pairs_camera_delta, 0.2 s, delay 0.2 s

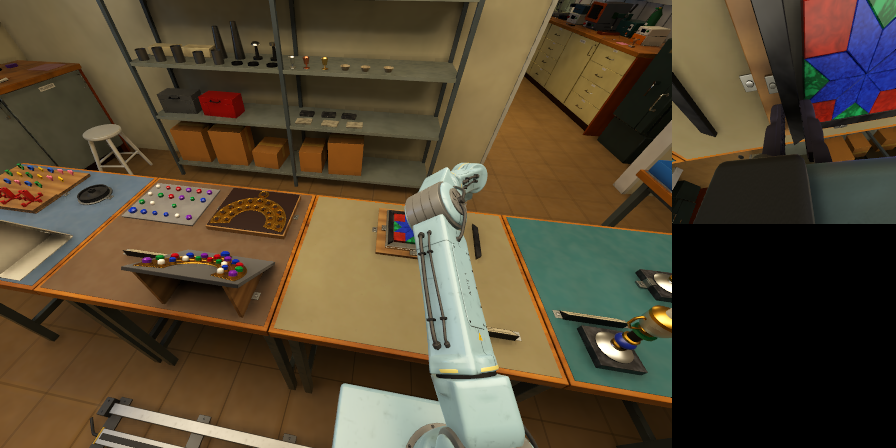R 373 -3 912, -10 69 71, -99 -14 0, 16. Base. Camera 703, 0 -71 -71

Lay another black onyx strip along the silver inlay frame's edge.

position x=-3 y=+3 z=+2 rotation rx=-0.5 ry=+2.4 rz=+2.9 grip=-16 | base forward=+0 left=+0 turn_left=+0.0
